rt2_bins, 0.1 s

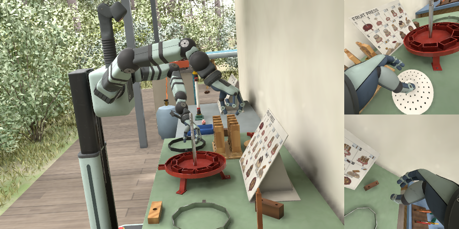R 575 -549 386, 1 1 -100, 92 -39 0, 30, tips 13 18 105, 20 61 105, 5 61 105, -8 33 56. L 408 3 105, -24 -42 -87, -87 49 1, 52, tips 13 -7 104, 20 -72 105, 5 -72 105, -8 -34 56. Base. Camera 466 -1730 686, -8 97 -24, 99 5 -10

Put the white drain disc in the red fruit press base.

0 128 128 128 128 128 128 159 128 128 128 128 128 128 128 128 128 128 128 128 130 127 118 128 128 128 90 128 128 128 128 128 128 128 128 128 128 128 128 128 128 128
